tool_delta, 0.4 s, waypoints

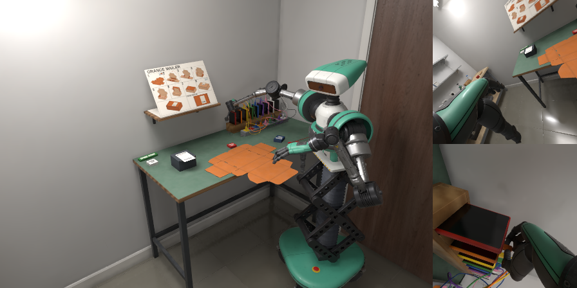R 149 745 2253, 74 40 55, -57 -7 82, 0, tips 12 39 104, 18 59 107, 6 45 63, -10 43 56, -22 42 51. L 282 635 1145, -25 96 11, 89 27 -36, 96, tips 15 12 123, 21 -106 124, 4 -106 125, -13 -107 122, -28 -104 102. Base. Camera 1763, -2 42 91, 100 4 0

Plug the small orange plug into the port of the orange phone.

R507500505502499495501t509519488i505479486m500500500r500500500l501499500 L502497500500500500500 B500500500
